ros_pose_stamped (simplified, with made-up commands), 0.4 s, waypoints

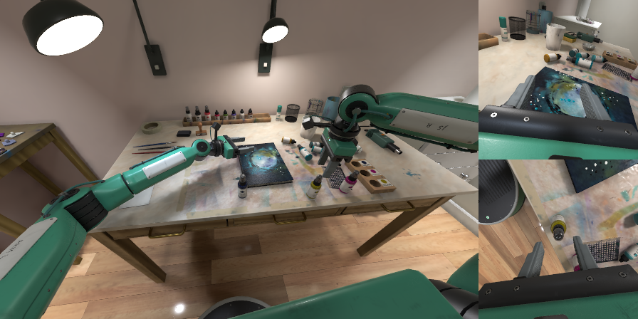R 445 -357 146, 1 1 -100, 95 -31 0, 48. L 695 -163 92, 27 -95 -18, -96 -28 1, 72. Base. Camera 138 -18 500, 74 -15 -66, -20 -98 0
right_pose: {position: {x: 0.4448, y: -0.3570, z: 0.1458}, orientation: {x: -0.808, y: -0.589, z: -0.005, w: 0.001}}
right_gripper: {position: 0.0475}
left_pose: {position: {x: 0.6947, y: -0.1626, z: 0.0916}, orientation: {x: 0.615, y: -0.458, z: 0.510, w: 0.391}}
left_gripper: {position: 0.0720}
base: {forward: 0.0000, left: 0.0000, turn_left: 0.000}

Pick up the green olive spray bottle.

right_pose: {position: {x: 0.4451, y: -0.3570, z: 0.1260}, orientation: {x: -0.808, y: -0.589, z: -0.001, w: -0.001}}
left_pose: {position: {x: 0.6952, y: -0.1623, z: 0.0912}, orientation: {x: 0.615, y: -0.458, z: 0.509, w: 0.391}}
base: {forward: -0.0002, left: -0.0001, turn_left: 0.000}
